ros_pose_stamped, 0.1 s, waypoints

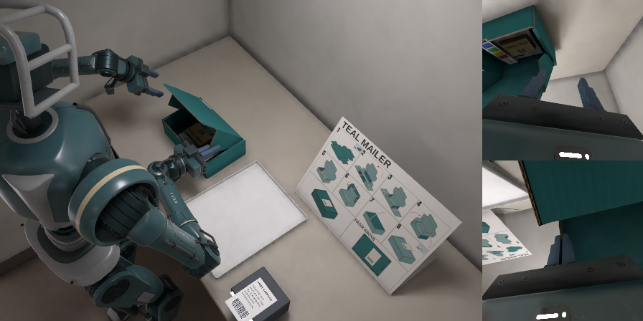R 452 -61 119, 97 -14 -19, 15 99 0, 2. L 467 219 198, 62 -12 -77, 50 83 27, 64. Base. Camera -103 -720 1234, 42 41 -81, 69 -73 -2
right_pose: {position: {x: 0.4522, y: -0.0606, z: 0.1187}, orientation: {x: 0.056, y: 0.768, z: -0.048, w: 0.636}}
right_gripper: {position: 0.0022}
left_pose: {position: {x: 0.4668, y: 0.2191, z: 0.1980}, orientation: {x: 0.292, y: 0.894, z: 0.041, w: 0.336}}
left_gripper: {position: 0.0635}
base: {forward: 0.0000, left: 0.0000, turn_left: 0.000}

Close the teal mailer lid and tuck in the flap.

right_pose: {position: {x: 0.4539, y: -0.0616, z: 0.1179}, orientation: {x: 0.057, y: 0.772, z: -0.051, w: 0.631}}
right_gripper: {position: 0.0001}
left_pose: {position: {x: 0.4843, y: 0.2218, z: 0.2286}, orientation: {x: 0.433, y: 0.870, z: 0.045, w: 0.230}}
base: {forward: -0.0003, left: -0.0005, turn_left: -0.001}
